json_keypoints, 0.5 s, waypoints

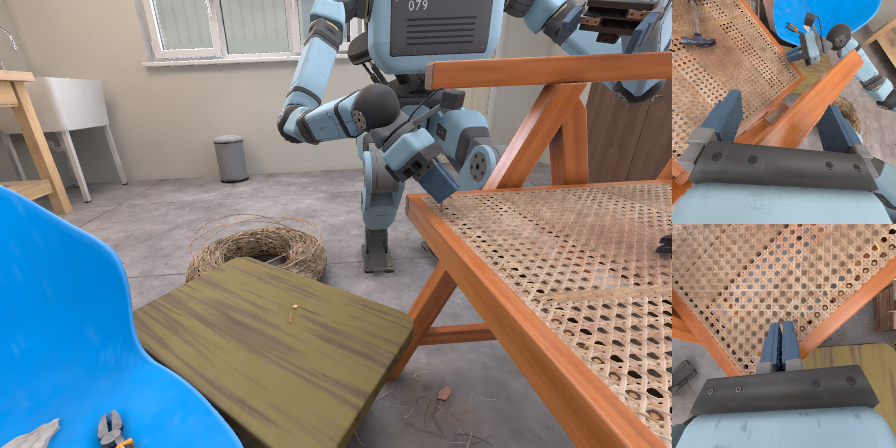R 690 -171 537, 40 58 -71, 82 -57 0, 3. L 573 118 760, 43 -74 -51, -75 -61 25, 94. Camera 1165 -365 687, -92 3 -38, 6 100 -4
{"right": {"points": [642.2, -240.8, 622.1, 680.9, -164.7, 537.0, 699.5, -177.6, 537.0]}, "left": {"points": [520.8, 207.4, 821.5, 530.2, 83.4, 774.9, 615.5, 153.2, 745.8]}}

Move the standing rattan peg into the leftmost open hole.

{"right": {"points": [642.3, -240.6, 615.6, 682.0, -165.2, 530.4, 698.5, -176.6, 530.4]}, "left": {"points": [520.7, 207.5, 821.6, 530.2, 83.5, 774.9, 615.5, 153.3, 745.9]}}
